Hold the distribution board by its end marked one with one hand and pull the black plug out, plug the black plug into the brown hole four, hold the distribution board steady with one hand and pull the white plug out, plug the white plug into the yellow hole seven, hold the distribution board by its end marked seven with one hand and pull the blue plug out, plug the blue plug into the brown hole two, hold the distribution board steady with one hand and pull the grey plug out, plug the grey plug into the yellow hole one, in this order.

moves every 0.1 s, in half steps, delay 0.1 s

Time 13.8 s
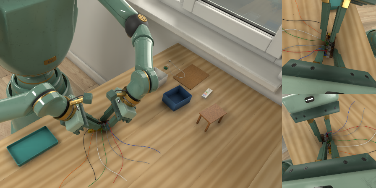C545 R483667377559577525538500408013e381645359 L487671382446581479464500593029e509623466

R503508502
hold
hold
hold
hold
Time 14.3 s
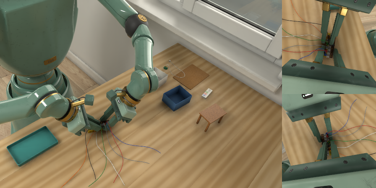C545 R484668378559577525538500408013e382646360 L487671382446581479464500593029e509623466

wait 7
R501500498500500500487
hold
hold
hold
hold
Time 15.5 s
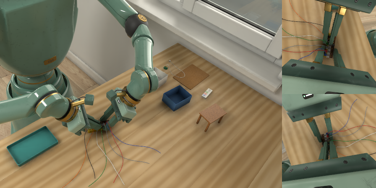C545 R484668378559577525538501408006e382646360 L487671382446581479464500593029e509623466

hold
R501498498
R500494500498502499500
R500488500
R500484500
R500478500
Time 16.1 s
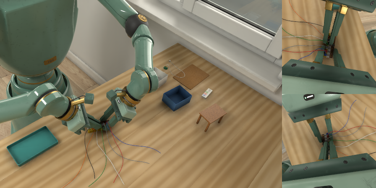C545 R484666378560577524537500407006e382645360 L487671382446581479464500593029e509623466

R500478500
R498478499e505494496
R493478496
R483484493
R475492487
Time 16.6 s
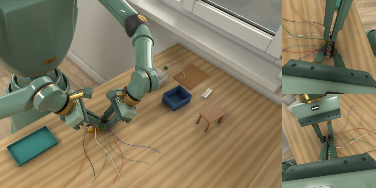C545 R482661377560576524537500407006e381643358 L487671382446581479464500593029e509623466

R473506486
R477516488
R487522495
R498524499
R508518502
